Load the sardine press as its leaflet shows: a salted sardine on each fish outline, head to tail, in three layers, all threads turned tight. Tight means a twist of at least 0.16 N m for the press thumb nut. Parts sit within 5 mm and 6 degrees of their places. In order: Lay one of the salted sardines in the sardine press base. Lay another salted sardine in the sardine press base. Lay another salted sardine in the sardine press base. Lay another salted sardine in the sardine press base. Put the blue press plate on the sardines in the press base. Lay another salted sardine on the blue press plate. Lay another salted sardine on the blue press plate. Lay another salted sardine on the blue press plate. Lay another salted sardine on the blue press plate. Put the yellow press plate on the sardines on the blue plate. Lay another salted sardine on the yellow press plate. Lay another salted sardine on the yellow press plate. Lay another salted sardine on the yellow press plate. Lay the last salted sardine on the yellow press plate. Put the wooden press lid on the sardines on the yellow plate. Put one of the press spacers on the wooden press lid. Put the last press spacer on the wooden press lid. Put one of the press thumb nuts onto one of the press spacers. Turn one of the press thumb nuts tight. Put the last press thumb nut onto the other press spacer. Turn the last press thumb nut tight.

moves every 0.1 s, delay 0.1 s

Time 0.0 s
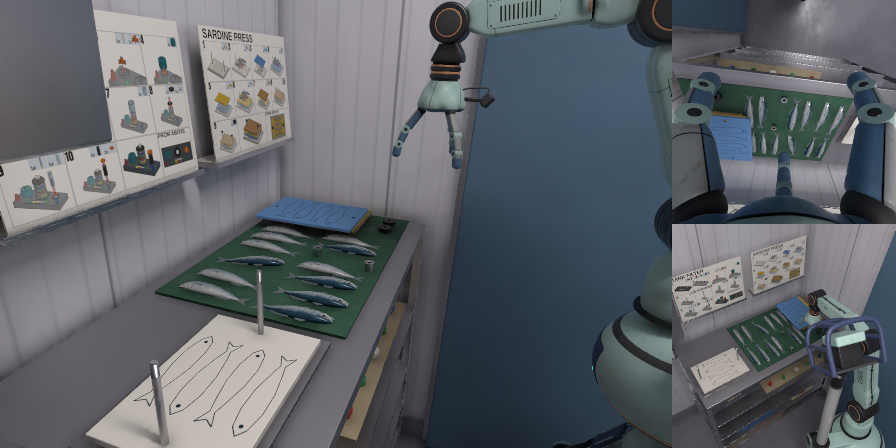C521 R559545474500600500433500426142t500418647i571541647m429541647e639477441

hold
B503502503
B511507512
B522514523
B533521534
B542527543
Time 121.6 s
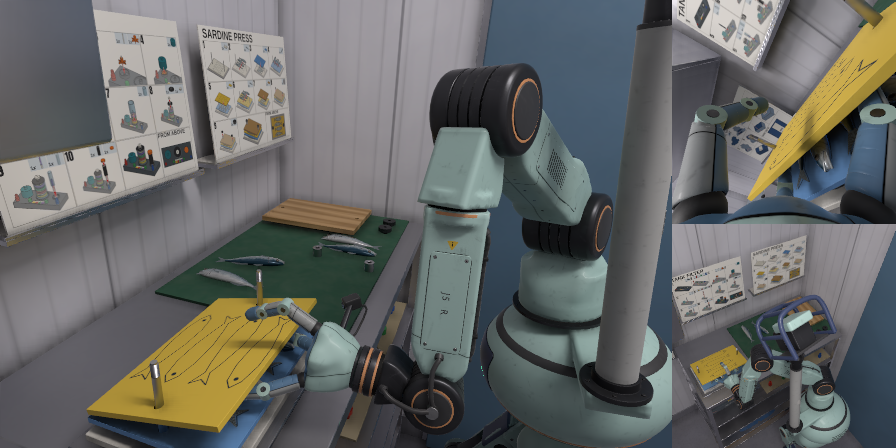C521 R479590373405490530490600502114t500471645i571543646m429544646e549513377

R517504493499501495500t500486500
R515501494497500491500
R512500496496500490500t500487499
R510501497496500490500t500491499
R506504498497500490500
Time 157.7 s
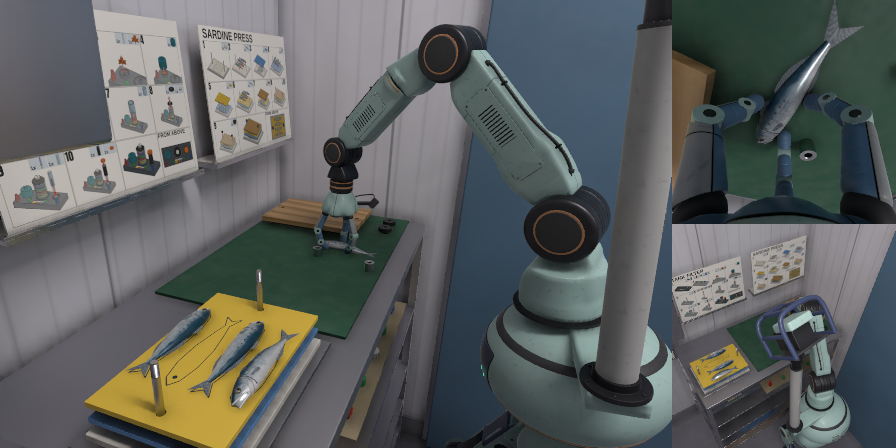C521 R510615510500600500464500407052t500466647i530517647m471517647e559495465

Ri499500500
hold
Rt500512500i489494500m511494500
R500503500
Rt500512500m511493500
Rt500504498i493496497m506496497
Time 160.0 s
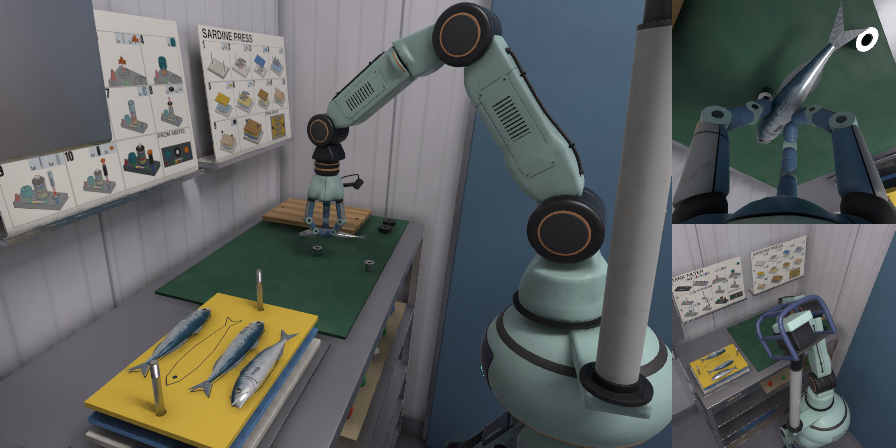C521 R499599490500600501502501400021t500475645i509513641m493514641e562488452

R471481448499471500500t500520491i491487492m508486492
R471483447499472500500t500524490i488486491m511484491
R471485446499472500500
R472486446499472500500
R472486445499472501500t500521491i491487493m508485493
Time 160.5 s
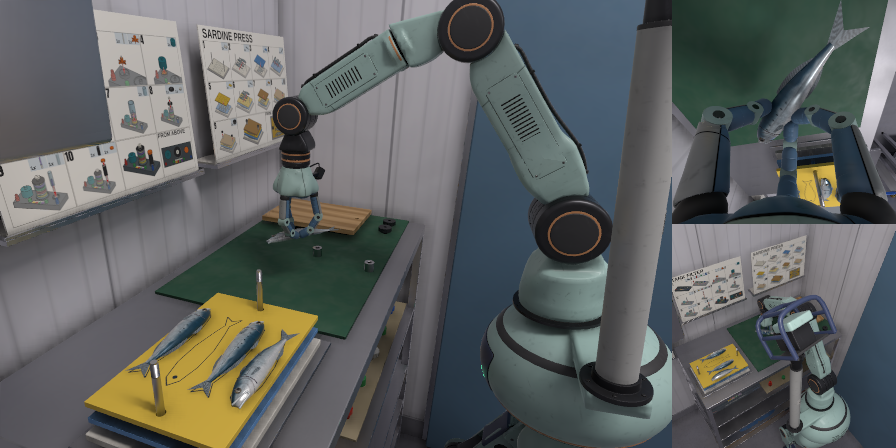C521 R484589462501600501553500415020t500476646i509513642m494514641e559487441

R472488445499474501500i491487492m508485492
R473489443499473500500
R475492443499474500500t500519491i492488493m506486493
R476494441500474501500t500519492i493489494m505487494
R479496441500475501500t500518492i494489494
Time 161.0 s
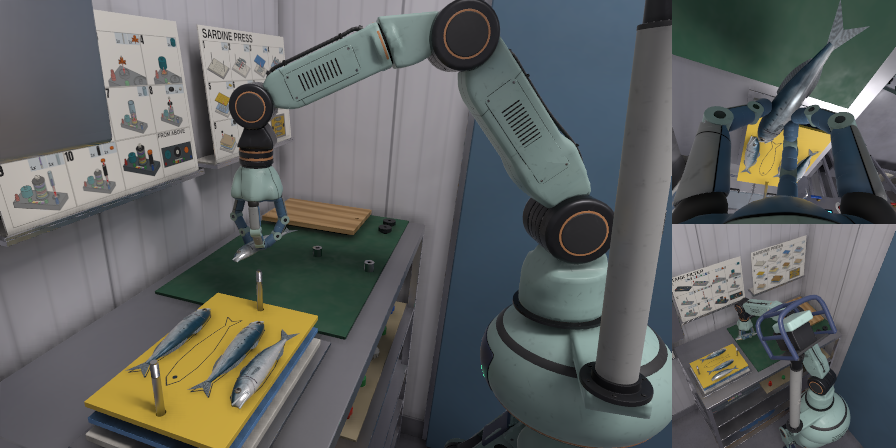C521 R469582430500600500588500453020t500476646i509513642m494513642e552491430

R482500440499476501500i495489495m504487495
R484504438499479501500t500517493i495490495m504488495
R488509439500486500500
R491514440
R495517447499505500500
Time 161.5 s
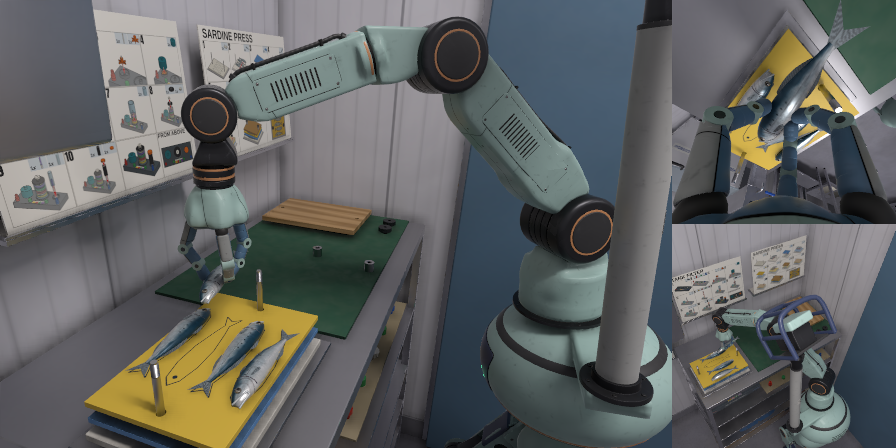C521 R460583397500600501600500491020t500476646i509513642m494514642e543499416

R497518455499514501500
R498515467499518501500
R499511479499516500500t500515494i498491497m501489497
R500505490499509500500t500517493i496490496m503488496
R500502497t500512496i501494499m497491499
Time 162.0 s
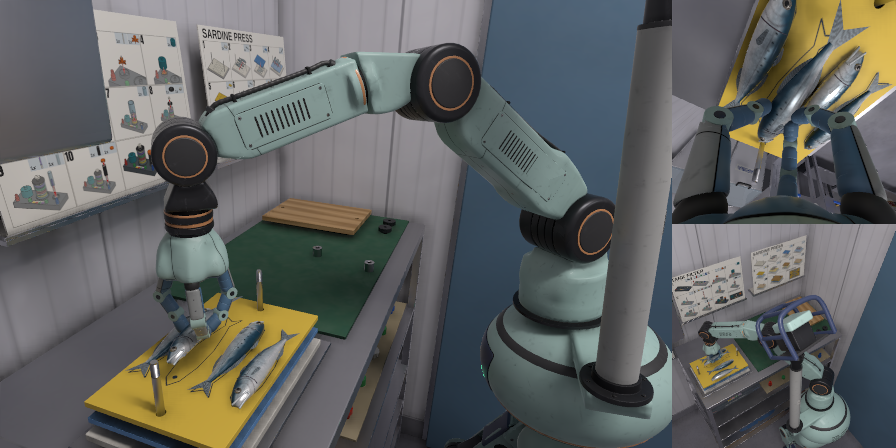C521 R459591375500600501595500470020t500476646i509513642m494513642e538507405

hold
Ri502494499
R500501501m497492499
R499508502500498500500
R499515503500496500500
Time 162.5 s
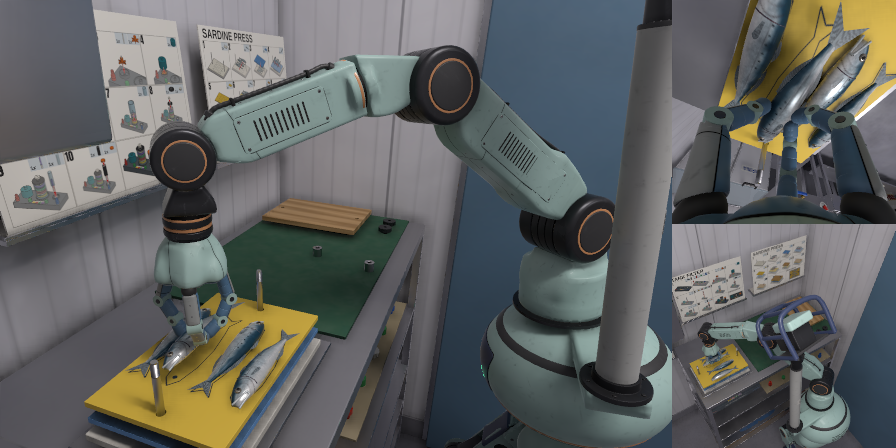C521 R459592374500600500595500468021t500475647i509513642m494513642e538508405

R499516502500496500500
R500513501
R500507500500500500500
R500502500
hold
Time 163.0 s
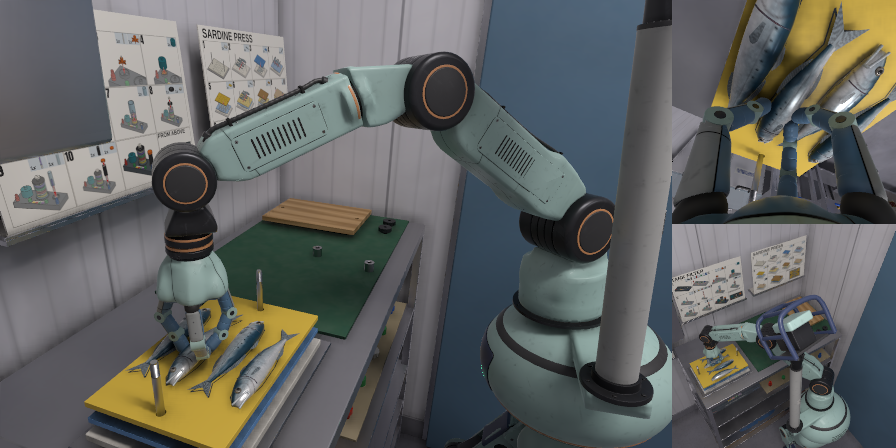C521 R458599375500600500596500472021t500475647i510513642m493513642e536510405

hold
R500501500i501494499m499494499
R500503500t500508497i505496501m495496501
Rt500498499i513501504m486501504
Rt500492500i518504505m479505505
Rt500491500i517506503m479505504
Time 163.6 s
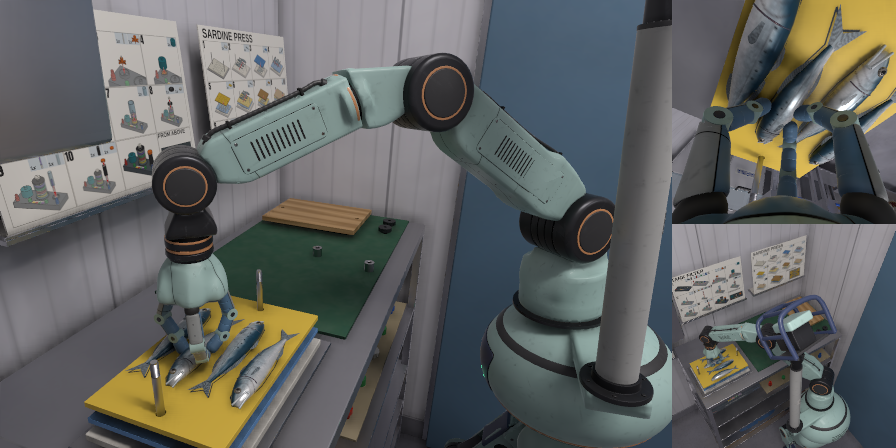C521 R458599375500600500596500472028t500474647i516513644m488514643e536510405

R500499500t500492500i512504502m482505503
R500495500t500497500i505501500m492500501
R500489500m498499500
R500485500
R500483500
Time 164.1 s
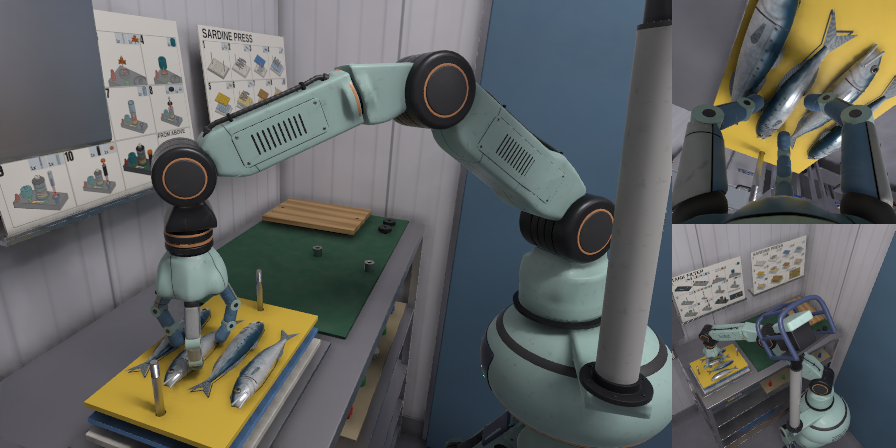C521 R458596375500600500596500472053t500466647i530517647m469518647e537509405

R500480500
R500479500
R500486500
R500496500
hold
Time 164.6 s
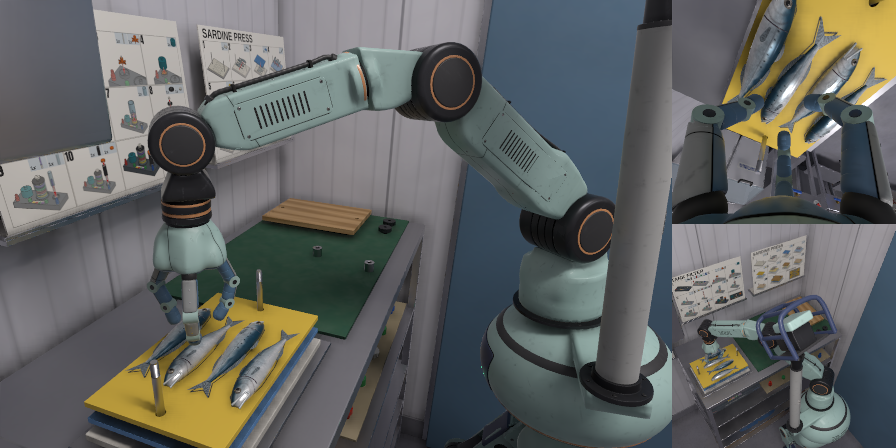C521 R458587375500600500596500472053t500466647i530517647m470517647e538507406

hold
R500500500
R500500502500499500500t500494500i505503500m495503500
R499499512502492499500t500482500i516509500m485509500
R498498526504485498500t500471500i525515500m475514500
R498497542506481498500t500465500i531518500m469518500
R499497556507481497500t500469499i526515500m475515500
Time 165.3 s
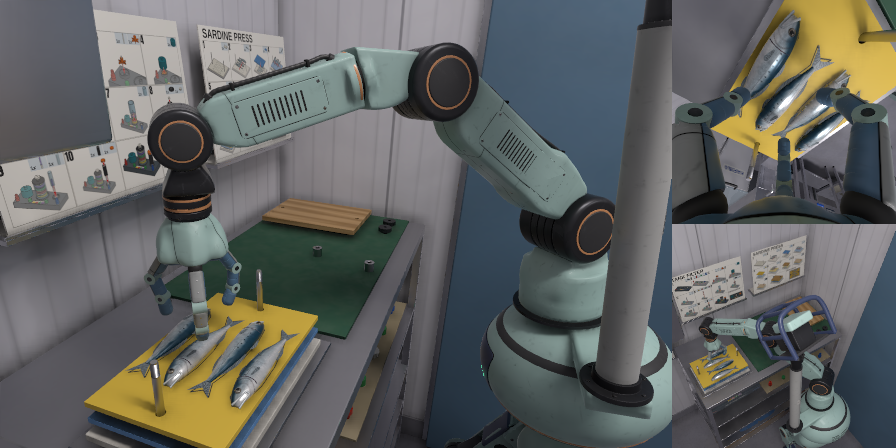C521 R458587383501600504599499487094t500444647i547527647m453527647e538507407

R502497562508492496500t500480499i518510499m482510499
R503497564508505497500t500492500i510506499m491505499
R506498566508517498500t500497500
R508499565509525500500
R510500564510529502500
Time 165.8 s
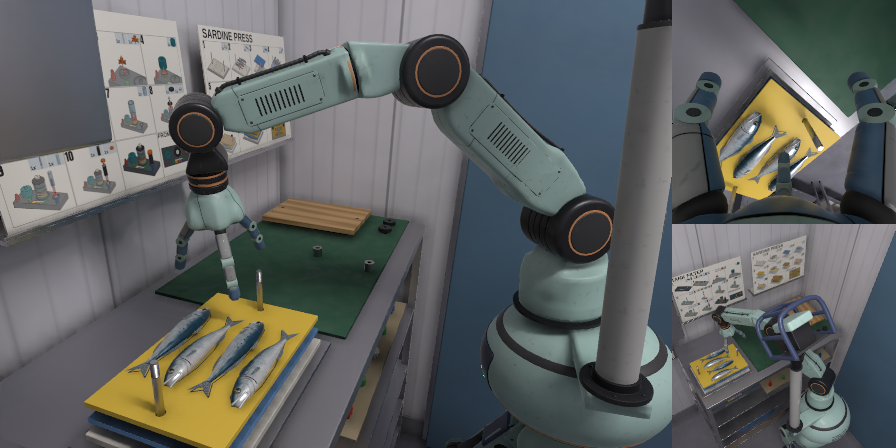C521 R459585418507598517598496482142t500418647i571541646m429541647e539504419

R511501564511531503500
R512502563512532504500t500501500
R512504561512532506500
R513505560513531507500
R514505560514531507500
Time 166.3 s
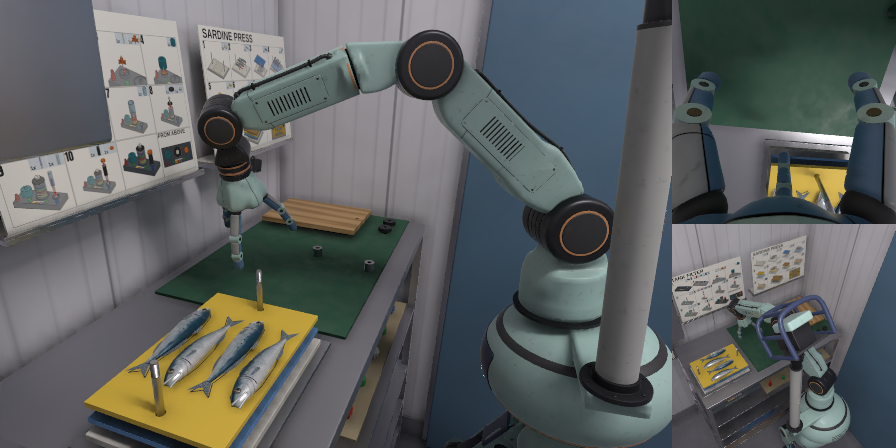C521 R466587453513594530572512431142t500418647i572541647m429541647e540501431

R514506561514530508500
R515507562515530510500
R516508562516529511500
R515508561516526510500
R515510561516524510500
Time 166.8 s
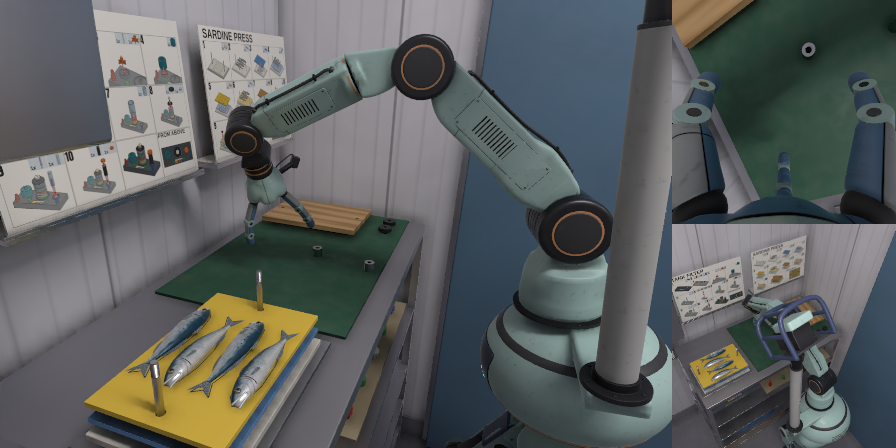C521 R474590487519587546522542412142t500418647i572541647m429541647e541502441

R516512562516522511500
R517513562516519511500
R517515562516516509500
R514515556515510506500
R512516550513506504500
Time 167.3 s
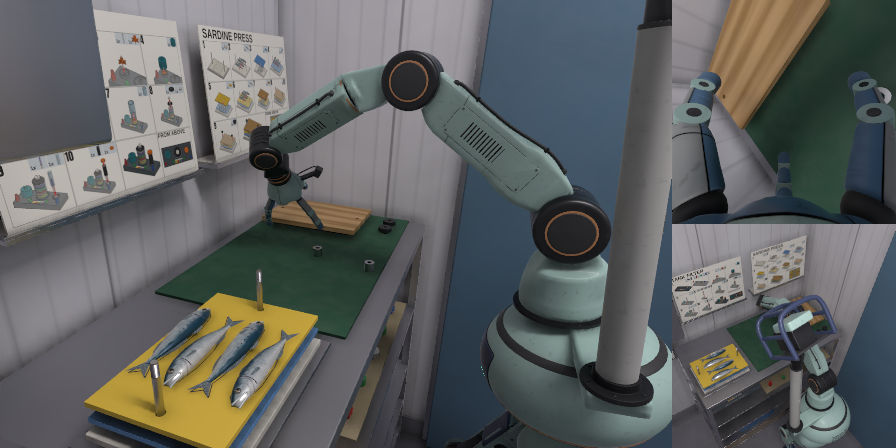C521 R483596521523576561482565426142t500418647i571541647m429541647e540508453

R510514539510503501500
R508511528507500500500
R504507515505499500500
hold
hold
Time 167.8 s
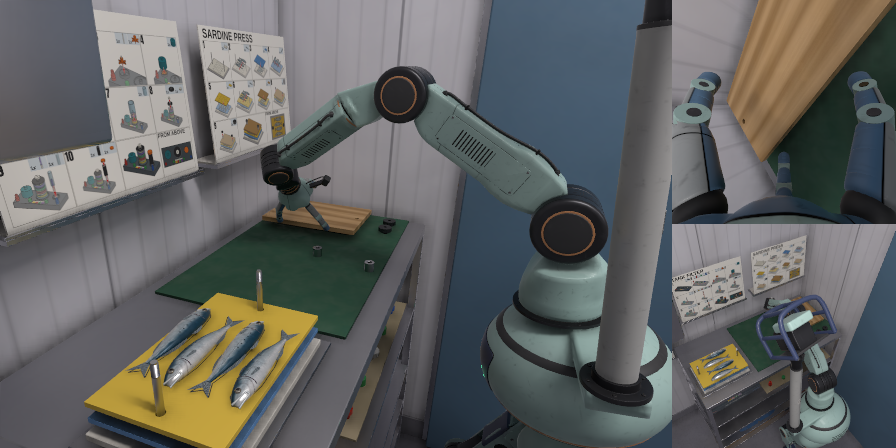C521 R487602538524567570478574437142t500418647i571541647m429541647e538514461

hold
R501507504
R502514508
R502516509
R503513508
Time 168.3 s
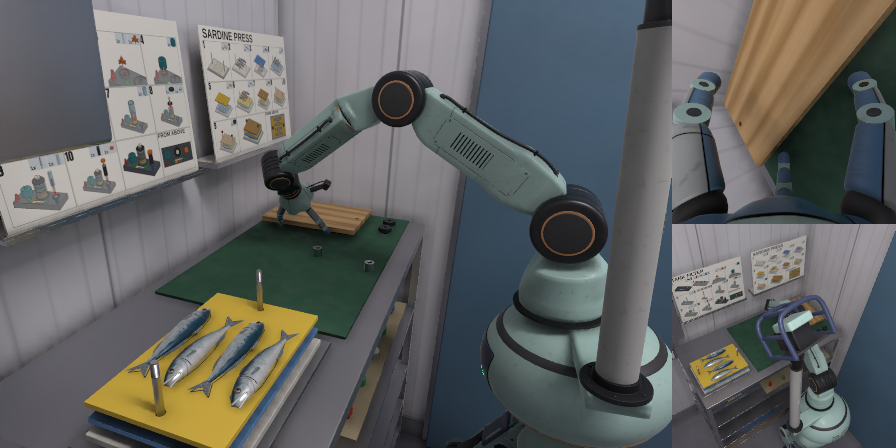C521 R487606540524567570478574437142t500418647i571541647m429541647e537516462

R504507511
R505502513
R505501513i499500500
R504501509502500499500
R501500501516500494500
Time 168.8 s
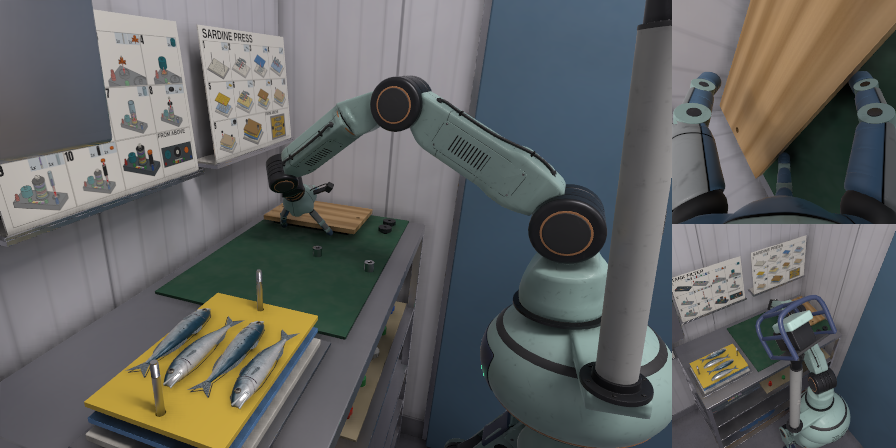C521 R489608545525567570478574437142t500418647i572542646m429541646e538519465

R498500494531500489500i498499501
R495501489537500487500
R495502490535499488500
R497501496522499493500
R500500502510500497500
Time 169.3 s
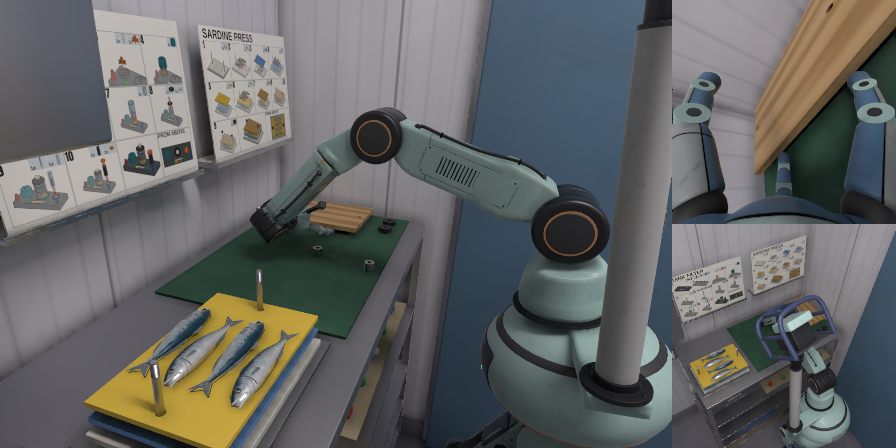C521 R488607543532518593494598482142t500418647i572540647m429540647e528534460

R502499506503500499500
R502500506
R502497505501500500500
R502493504503500499500m500499501
R501491503504500499500i499497501
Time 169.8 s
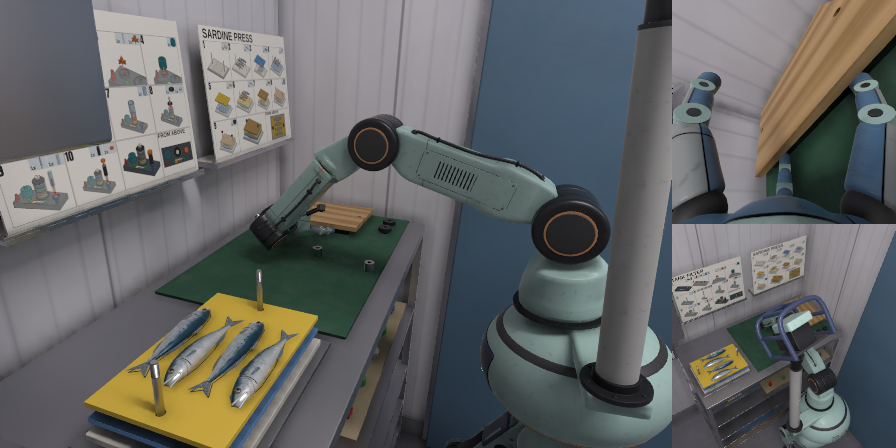C521 R489606544533514593495599487142t500418647i571544646m429544646e527537461

R501489502505500499500m500495502
R501490503505500498500i498493502m501494502
R502493504504500498500i497492503m502492503
R501497504i497493502m503494502
hold
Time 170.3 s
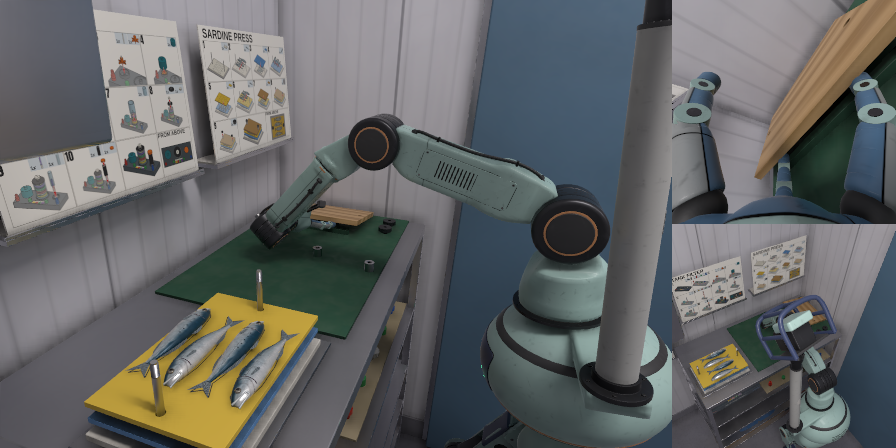C521 R489602545533508594498600493142t500418647i571541647m428541647e527537461

Rm502497501
hold
R500499500500500501500i498498501
R502496500501500504500m502498500
R503493501501500507500
R506495504502493507500i500500501
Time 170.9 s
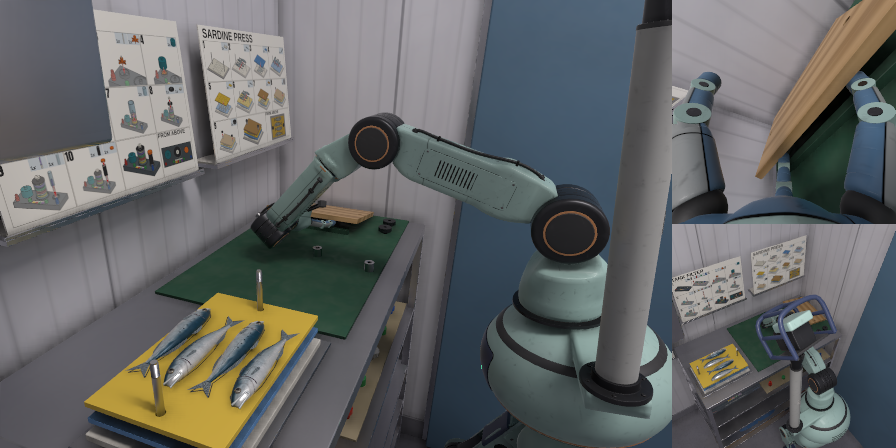C521 R489601545533508594494600494142t500418647i570539647m429541647e527536461

R508499509503484505500i501502500m501497501
R509502511503480504500i501503499
R508503510502480503500
R503502507499486495500m501495501
R498501504496494488500m502495502
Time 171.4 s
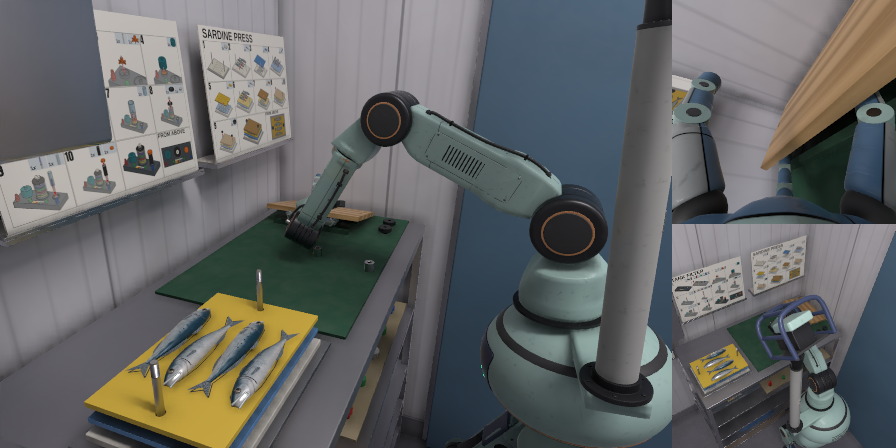C521 R492601550503506600490599494142t500418647i570541647m428543646e533526464

R497501507496506489500m502495502
R498501511498517494500i500498501m500501500
R499502513499521496500m499503499
R501502512500520498500i500497501
R502499507501513501500i499496501
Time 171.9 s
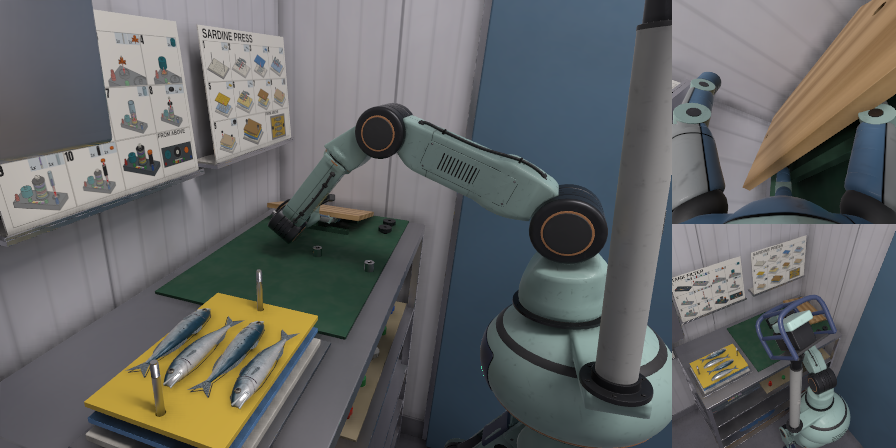C521 R492602555526509596502600490142t500418647i572543646m429540647e531532466

R503496503502505504500
Ri498496501
R501499500500500501500
Ri499497501
hold
Rt500501499i499498501m501498501
Rt500507502
Rt500522506
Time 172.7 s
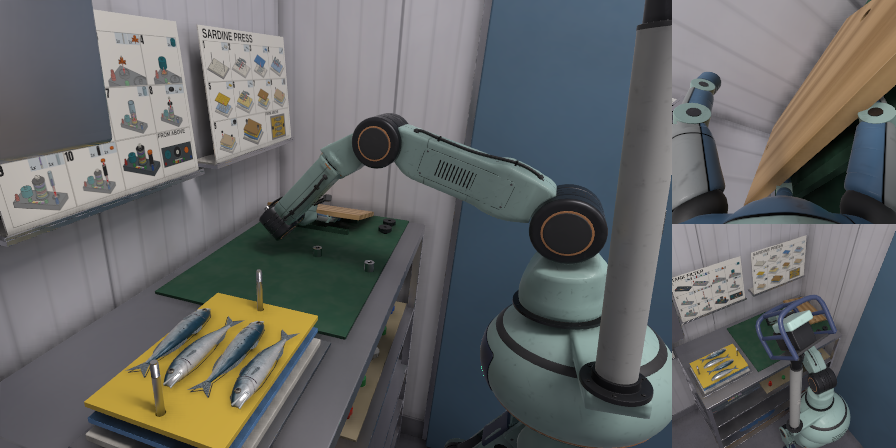C521 R493601556533509594497600492142t500418647i571541646m429542646e530537467

Rt500522506
Rt500522504
Rt500527500
Rt500528498
Rt500527496
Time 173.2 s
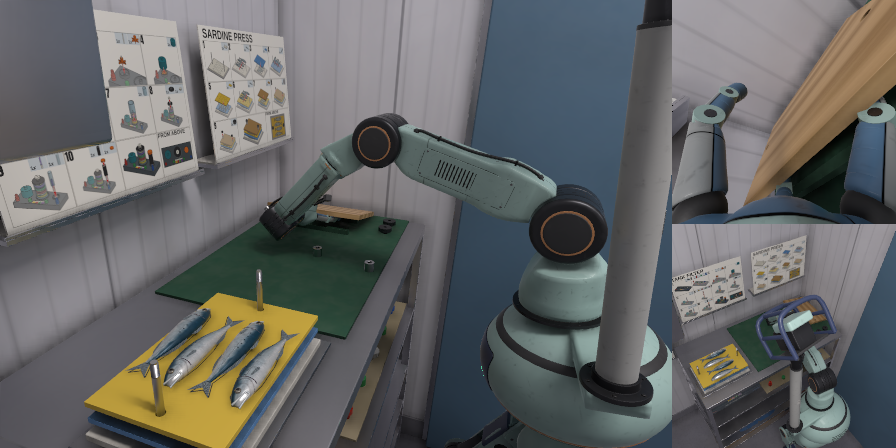C521 R493601556533509594497600492128t500449653i571541647m429542646e529537467

Rt500526492
Rt500525490m500499500
Rt500524487
Rt500522484
hold
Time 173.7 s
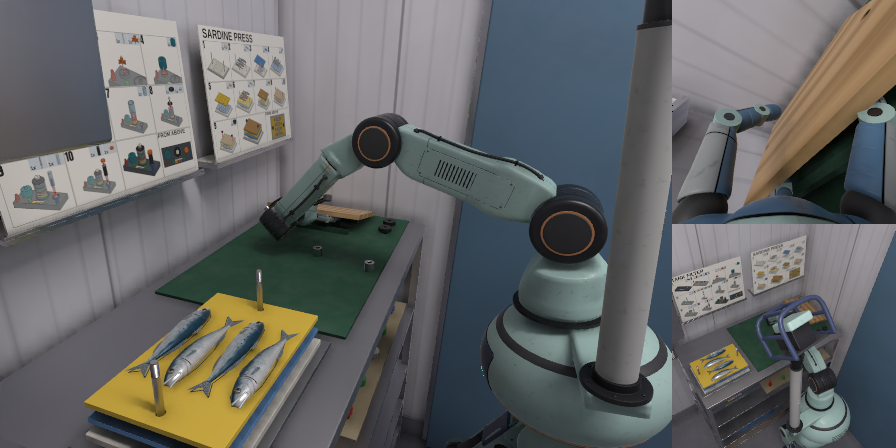C521 R493601556533509594497600492099t500491641i571541647m429542646e530537467

Rt500515490
Rt500514486
Rt500513487
Rt500513487
hold
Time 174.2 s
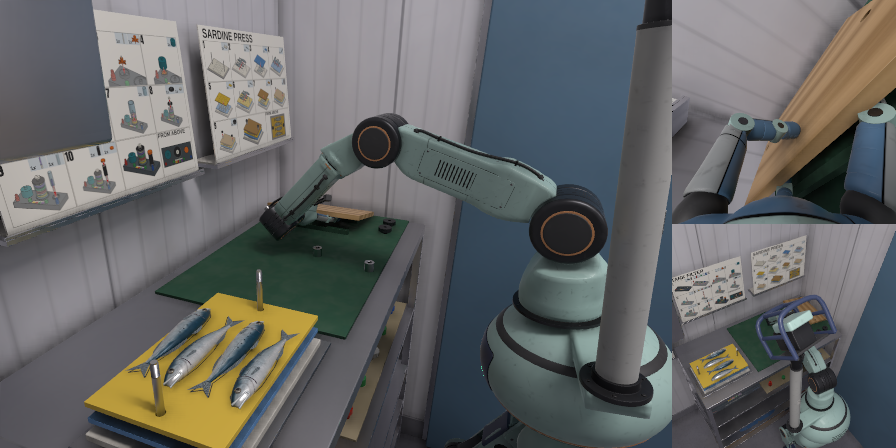C521 R493601556533508594497600492103t500512625i571542646m428543646e530537467

Rt500511490
Ri499494502m501495502
hold
hold
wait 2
R500499499502500499500
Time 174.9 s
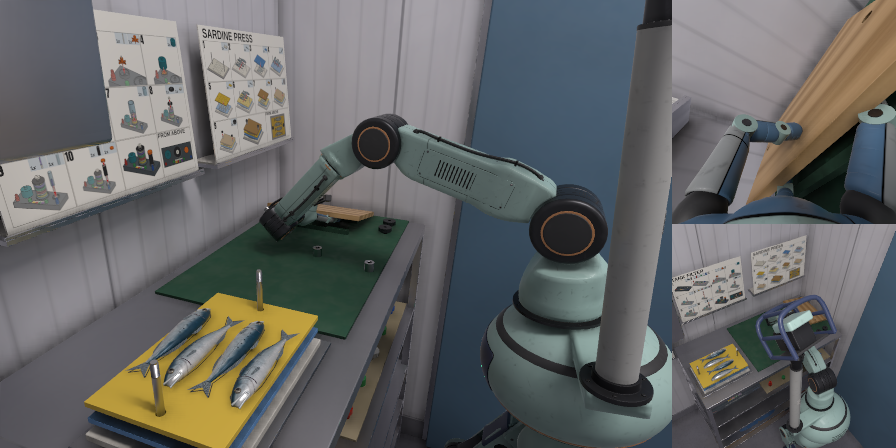C521 R493601556533507594498600493106t500514626i572544646m428545645e529538467

R499497497505500498500
R498492495508500497500
R497485493510500497500
R496480490511500496500
R496477489512500496500
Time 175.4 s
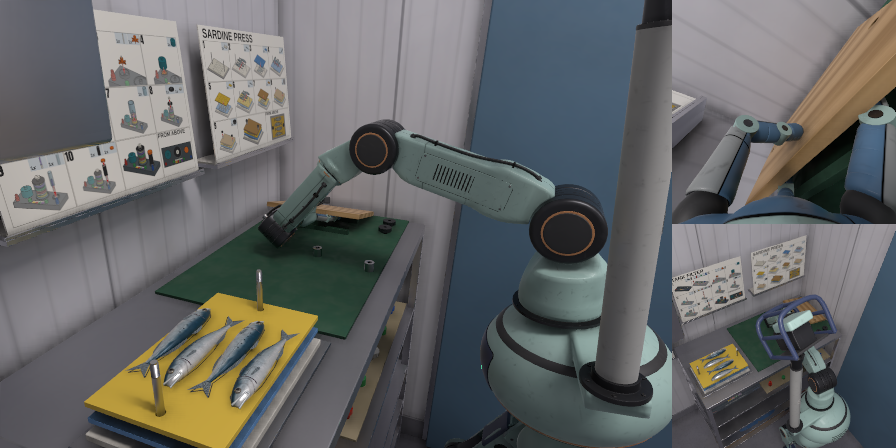C521 R492598554533496594501600504110t500515625i572547645m428548644e528541466

R497474489512500496500
R497471490511500496500
R497471490509500497500
R497475490507500497500
R498484494
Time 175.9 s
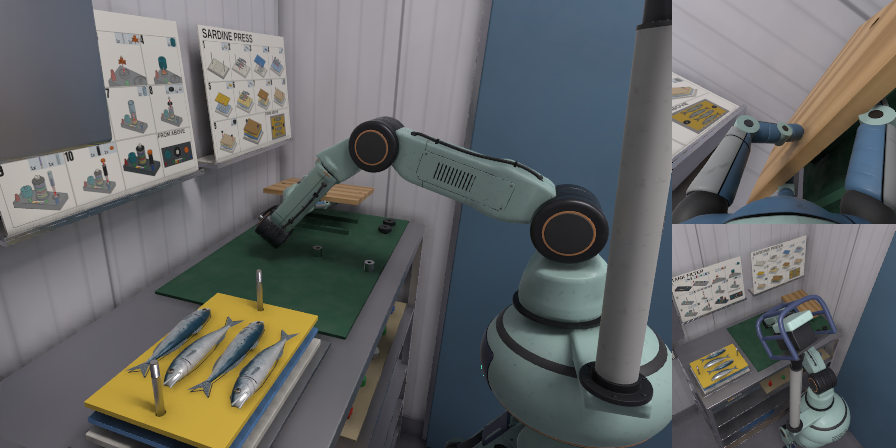C521 R490583548532477592507597522110t500516625i572547645m428549644e528538463

hold
R500499500
hold
R500498497502500500500
R501495487502497500500
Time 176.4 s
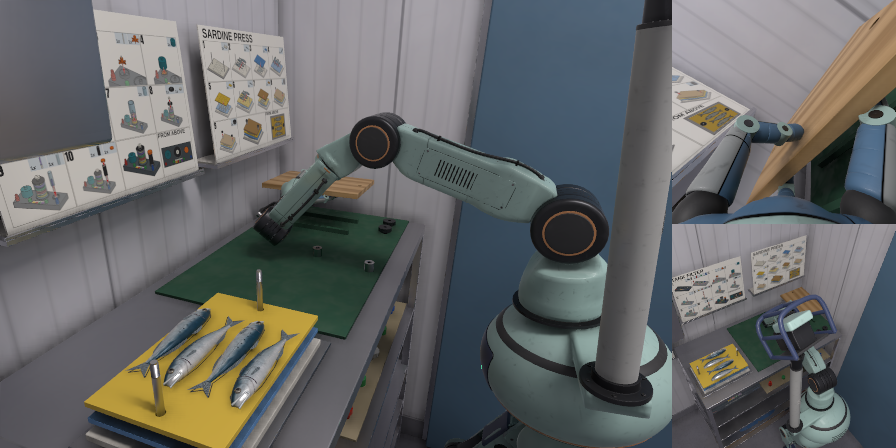C521 R489580546532474591509597525110t500516625i572547645m428549644e528537463

R501491475502494499500
R502487462502491500500
R503486453502488500500
R504486449502487500500
R504486450502487500500
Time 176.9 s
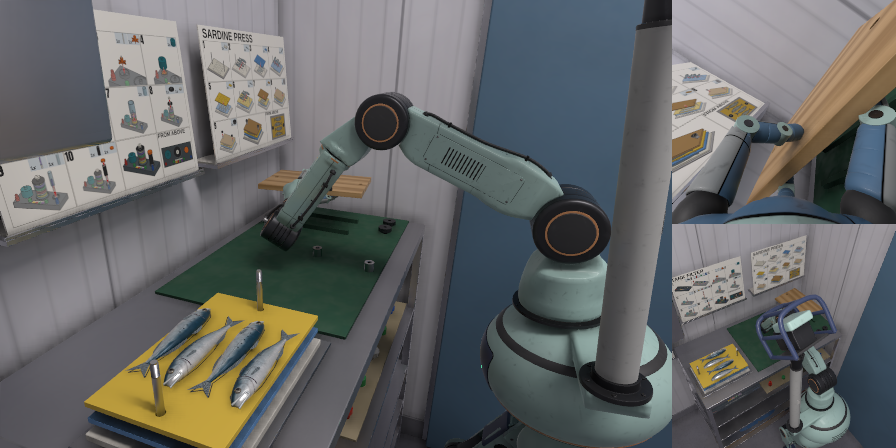C521 R490575531518473594505596527110t500516625i572547645m428549644e530524454

R503487449502486500500
R503488449502485500500
R503488450502485501500
R503488449502484501500
R503489449502484500500
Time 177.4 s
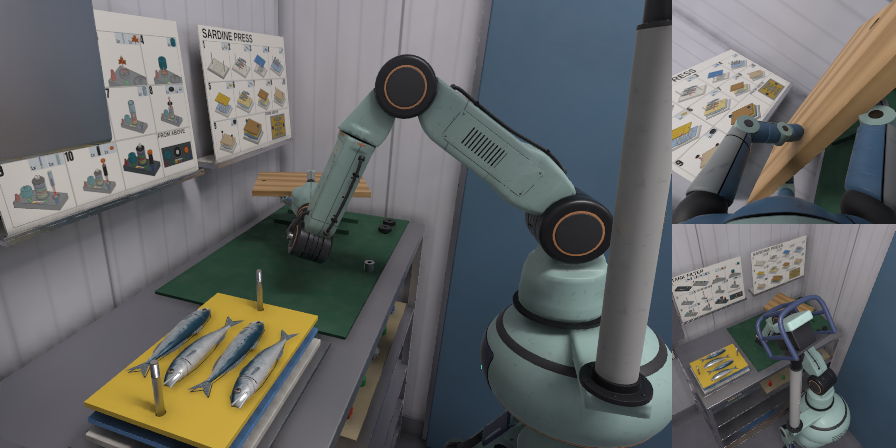C521 R491569503492472596497596528110t500516625i572547645m428549644e535508439

R503489449502484500500
R502490449502485501500
R501491449502485501500
R500492449502486500500
R500492449502487500500
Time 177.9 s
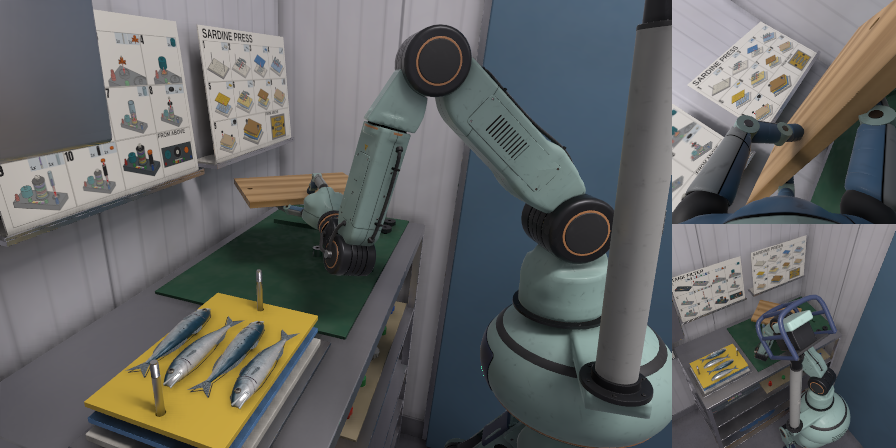C521 R492564475463471588488596526110t500516625i572547645m428549644e542499426

R500492448502488501500
R499493448502489501500
R498494448502489501500
R498494449502490501500
R498495448502490501500
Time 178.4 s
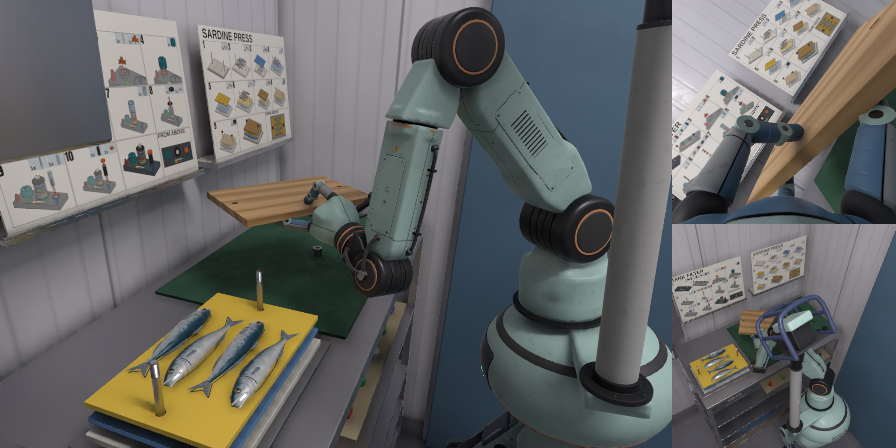C521 R491560446444471577482596523110t500516625i572547645m428549644e548495412

R497496447502490501500
R496497448502490501500
R496498449502490501500
R496500448501489501500
R495501448501489501500
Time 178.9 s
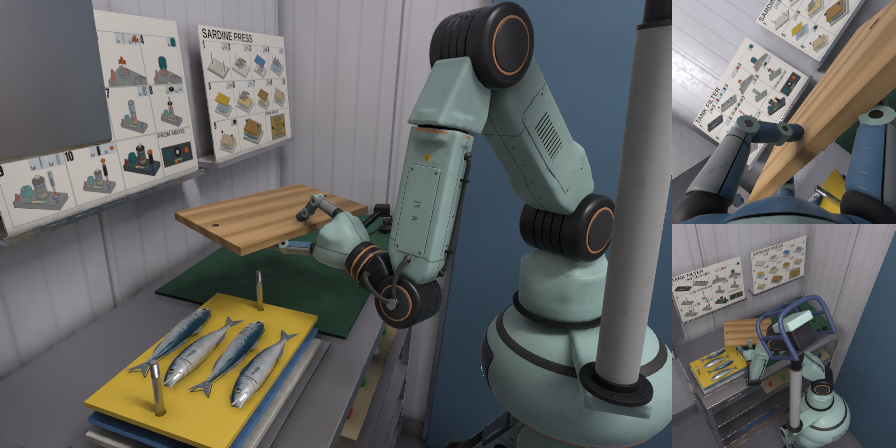C521 R490559418431470566478595521110t500516625i572547645m428549644e552496399

R494503448502489500500
R494505449502488500500
R493507449501487501500
R493510451501488501500
R492514454501488501500
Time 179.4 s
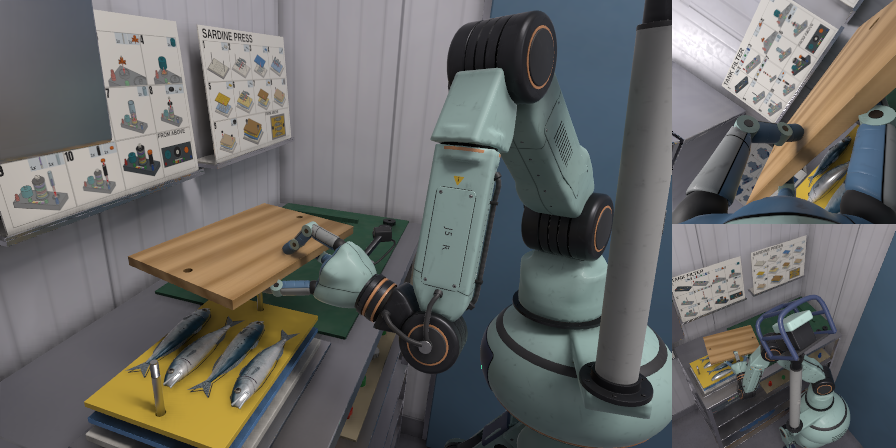C521 R487561389418470549474595516110t500516625i572547645m428549644e555499386

R491517460501488501500
R488518475501492501500
R487516491501496501500
R491509500
hold
